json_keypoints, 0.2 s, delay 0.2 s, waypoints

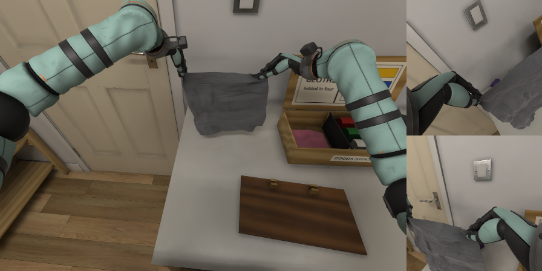R 667 -113 281, 5 76 -64, 100 0 8, 0, tips 13 36 105, 18 41 105, 4 36 105. L 668 115 282, 8 -26 -96, -100 1 -9, 0, tips 12 -39 104, 19 -42 105, 2 -38 105. Base. Head 5 38. Camera 160 7 563, 68 7 -73, 9 -100 -1
{"right": {"points": [660.5, -204.3, 358.4, 656.7, -112.6, 280.5, 676.6, -112.5, 282.2], "thumb": [13.5, 36.0, 104.6], "index": [18.4, 41.0, 105.2], "middle": [4.2, 36.1, 105.0]}, "left": {"points": [658.0, 145.4, 397.5, 658.0, 114.7, 281.1, 677.9, 114.6, 282.8], "thumb": [11.8, -38.5, 103.9], "index": [18.5, -41.9, 105.5], "middle": [2.3, -38.4, 104.9]}, "base": [0.0, 0.0, 0.000], "head": [0.088, 0.664]}

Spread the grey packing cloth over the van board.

{"right": {"points": [661.2, -204.0, 359.2, 656.6, -112.8, 280.7, 676.7, -112.8, 282.2], "thumb": [16.7, 63.4, 89.9], "index": [14.3, 21.3, 94.6], "middle": [4.9, 28.2, 99.1]}, "left": {"points": [658.8, 146.4, 397.2, 657.0, 115.3, 280.9, 677.8, 115.1, 282.5], "thumb": [15.9, -64.3, 89.7], "index": [15.0, -21.3, 94.6], "middle": [4.4, -29.3, 99.6]}, "base": [0.0, -0.1, 0.000], "head": [0.092, 0.658]}
